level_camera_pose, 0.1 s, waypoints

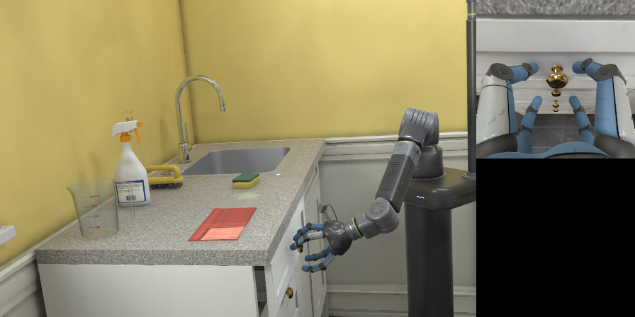R 127 613 1533, -88 42 22, 46 64 62, 78, tips 0 -47 147, 47 -1 147, 0 47 147, -47 0 147. Camera 1393, -2 20 98, 100 9 0
R532653633412542522546564562078t500500500i500500500m500500500r500500500

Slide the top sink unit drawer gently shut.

R523653635412542522546564562080t500498500i502499500
